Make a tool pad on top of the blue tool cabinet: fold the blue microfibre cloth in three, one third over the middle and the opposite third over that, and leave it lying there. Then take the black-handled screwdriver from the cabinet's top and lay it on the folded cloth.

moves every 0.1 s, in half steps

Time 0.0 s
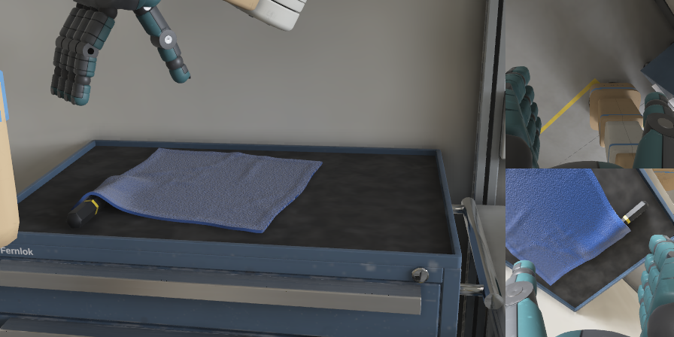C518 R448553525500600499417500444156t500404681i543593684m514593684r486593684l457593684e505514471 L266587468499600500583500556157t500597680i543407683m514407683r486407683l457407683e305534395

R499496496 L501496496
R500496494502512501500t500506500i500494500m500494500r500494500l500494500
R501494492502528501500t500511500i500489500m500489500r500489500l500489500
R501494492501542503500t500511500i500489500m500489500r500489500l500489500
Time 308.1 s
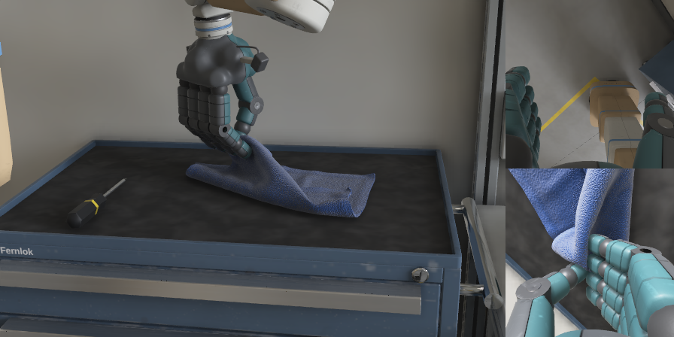C518 R486585542508599507424511436000t500484680i543505683m514505683r486505683l457505683e512514459 L266576468499600500583500556157t500597680i543407683m514407683r486407683l457407683e305523394

R483526481499490502500
R479516480499488502500
R474506478499488502500
R472498478500488500500
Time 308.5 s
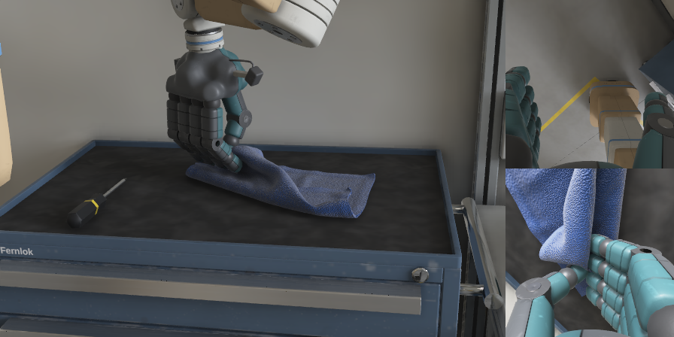C518 R481588538507600507430510429000t500484680i543505683m514506683r486505683l457505683e511517457 L266576468499600500583500556157t500597680i543407683m514407683r486407683l457407683e305523394

R472496478500488500500
R472496478500488500500
R472496478500488500500
R472496478500488500500
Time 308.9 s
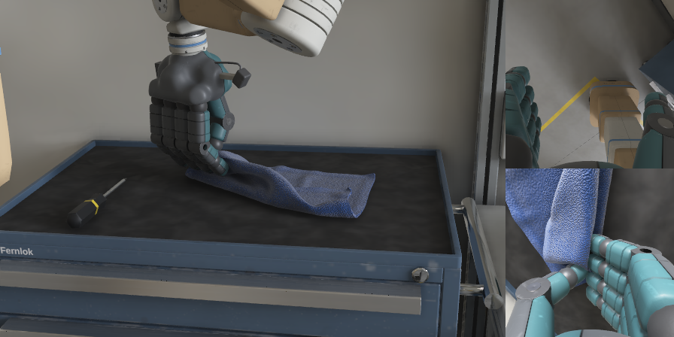C518 R475589534506599508437510423000t500484680i543505683m514506683r486505683l457505683e511519455 L266576468499600500583500556157t500597680i543407683m514407683r486407683l457407683e305523394

R474496478500488500500
R474496478500488500500
R475496481499490502500
R477496481499490502500
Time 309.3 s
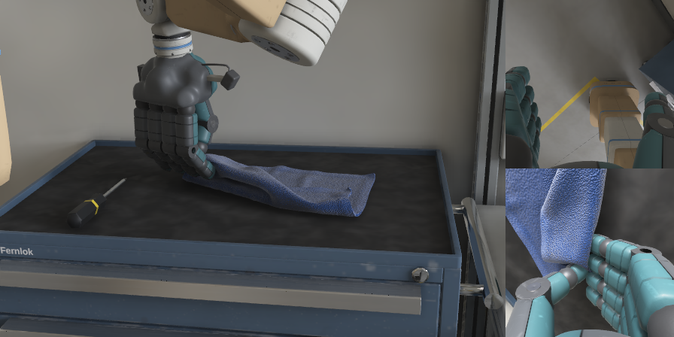C518 R470589530505600508443510418000t500484680i543505683m514506683r486505683l457505683e510522453 L266576468499600500583500556157t500597680i543407683m514407683r486407683l457407683e305523394

R479494482500490500500
R487496489
R496496494
hold
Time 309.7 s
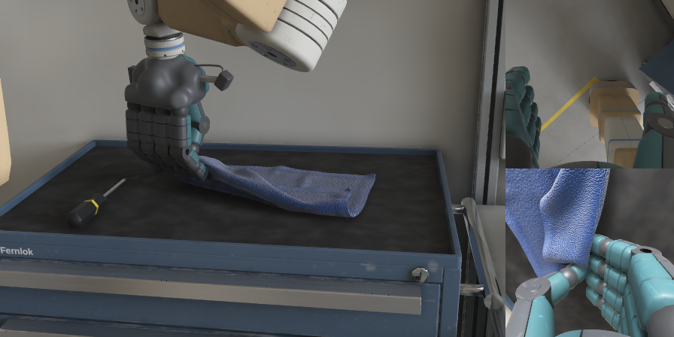C518 R467589528505600508447510416000t500484680i543506683m514506683r486505683l457505683e510523453 L266576468499600500583500556157t500597680i543407683m514407683r486407683l457407683e305523394

hold
hold
hold
R494486485497494501500
R488476475492490504500
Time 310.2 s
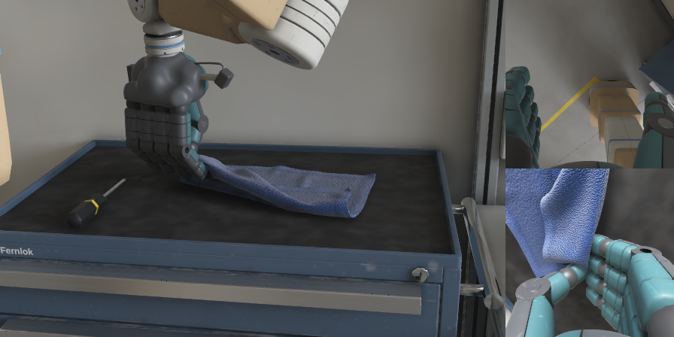C518 R466587527504600507449508414000t500484680i543506683m514506683r486505683l457505683e510523453 L266576468499600500583500556157t500597680i543407683m514407683r486407683l457407683e305523394

R485474469492488506500
R484474467492486504500
R483480464493486502500
R481488464495488502500
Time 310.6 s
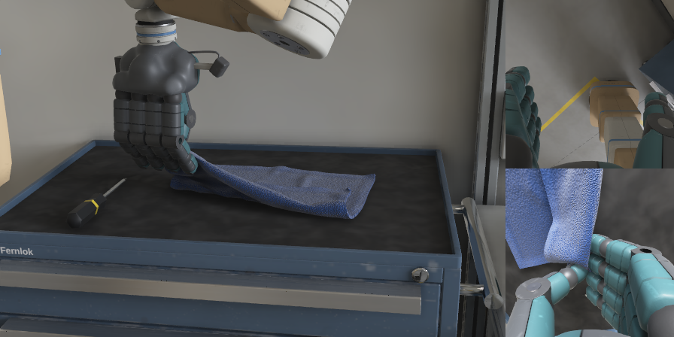C518 R462583520501600502458502409000t500484680i543506683m514506683r486505683l457505683e513520453 L266576468500600500583500556157t500597680i543407683m514407683r486407683l457407683e305523394

R481496464497490503500
R482502466497490501500
R483504469500492500500
R484504471500492500500
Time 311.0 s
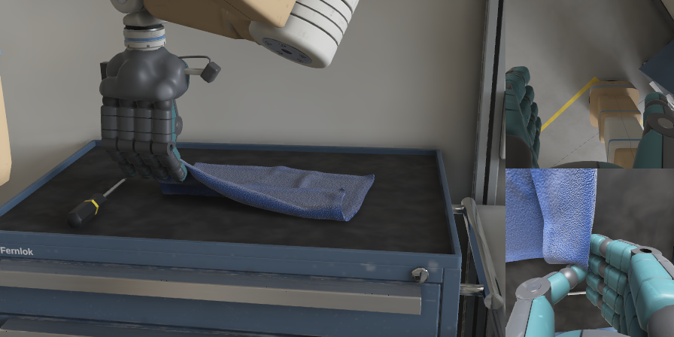C518 R458584513501600501464501407000t500484680i543506683m514506683r486505683l457505683e513522450 L266576468499600500583500556157t500597680i543407683m514407683r486407683l457407683e305523394

R489500482
hold
hold
hold
